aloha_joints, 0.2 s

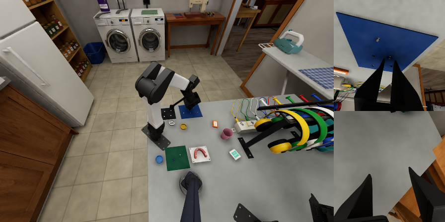R joints -46 -53 153 39 69 108, 281 -386 888, 69 -20 -70, 34 -76 55, 75. L joints 0 -1 131 26 72 -35, 365 272 779, 38 -30 -87, 63 78 0, 19. Camera -106 51 1397, 44 41 -80, 68 -73 0
[0.002, -0.021, 2.291, 0.459, 1.264, -0.612, 0.26, -0.810, -0.926, 2.663, 0.680, 1.198, 1.879, 1.00]

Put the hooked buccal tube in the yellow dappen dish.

[0.002, -0.019, 2.291, 0.456, 1.264, -0.612, 0.26, -0.810, -0.926, 2.663, 0.680, 1.198, 1.879, 1.00]
